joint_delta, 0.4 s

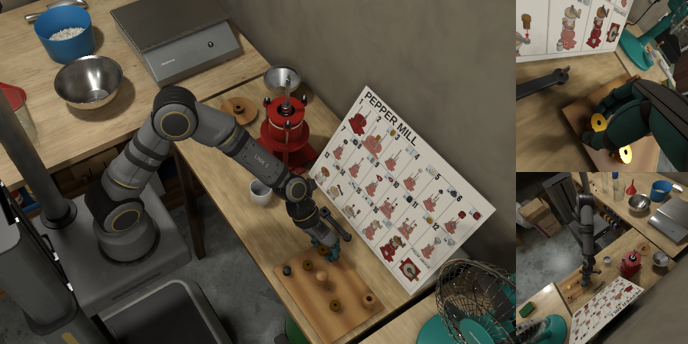R joints -3 35 -34 109 -31 19 79, 454 -265 21, 0 0 -100, 30 -95 0, 29, tips 13 18 105, 18 60 105, 3 59 105. Torso joints 571. Base. Camera -2 -683 1183, 31 49 -81, 84 -54 0

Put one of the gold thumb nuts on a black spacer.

R500500500500500500501477t500507500i500492500m500492500 B500500500
